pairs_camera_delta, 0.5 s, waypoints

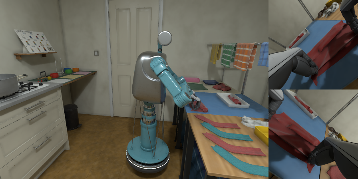R 525 163 1273, 0 96 29, 97 7 -23, 0, tips 14 39 126, 20 51 126, 5 49 126. L 557 109 1453, 0 96 29, -99 -4 14, 0, tips 12 -40 125, 19 -47 124, 4 -49 125. Base. Camera 1322, 0 -96 -29

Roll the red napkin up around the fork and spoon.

R: position x=+11 y=-27 z=-11 rotation rx=-0.1 ry=+0.0 rz=+0.0 grip=+1 thumb thumb_x=+2 thumb_y=+24 thumb_z=-10 index index_x=-1 index_y=-14 index_z=-6 middle middle_x=+0 middle_y=-9 middle_z=-5 | L: position x=+11 y=-28 z=-10 rotation rx=+0.1 ry=+0.0 rz=+0.0 thumb thumb_x=+5 thumb_y=-21 thumb_z=-8 index index_x=+0 index_y=+11 index_z=-4 middle middle_x=+1 middle_y=+6 middle_z=-3 | base forward=+0 left=+0 turn_left=+0.0
